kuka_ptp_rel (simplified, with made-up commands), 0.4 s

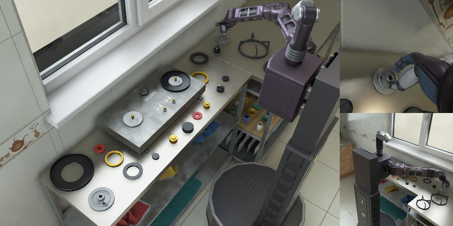R joints 89 54 -117 64 62 -49 77, 587 -459 38, 0 0 -100, 69 -72 0, 32, tips 12 17 104, 20 61 105, 6 61 106, -8 34 56, -18 33 50. Torso joints 617. Base. Camera -221 1053 1232, 42 -53 -74, -79 -62 0

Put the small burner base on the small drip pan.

PTP_REL {A1 -1.00, A2 -0.39, A3 0.09, A4 -0.47, A5 -0.45, A6 0.63, A7 0.68}
GRIP(31.3)
